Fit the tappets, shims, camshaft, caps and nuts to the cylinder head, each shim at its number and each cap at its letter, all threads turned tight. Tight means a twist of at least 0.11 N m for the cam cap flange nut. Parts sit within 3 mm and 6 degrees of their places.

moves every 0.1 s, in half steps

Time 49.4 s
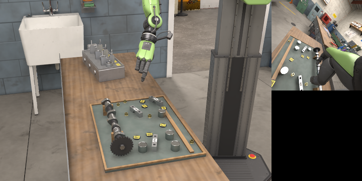C526 R506626549480598497485494401030t515516624i515577625m507544574r490541566e516521618

R567474486499472520500
R566472491499474520500
R563470494499474520500
R551476496500480518500
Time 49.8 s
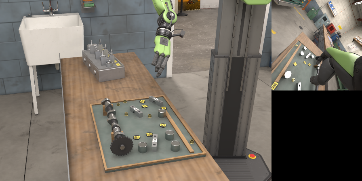C526 R520620547467594491505492400030t515516624i515577625m507544574r490541566e517518618

R537480497500486513500
R520490499500492506500
hold
hold
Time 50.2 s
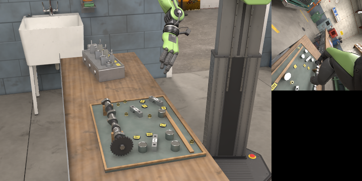C526 R524617546462592488513493401030t515516624i515577625m507544574r490541566e517516616

hold
hold
hold
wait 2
R501502498
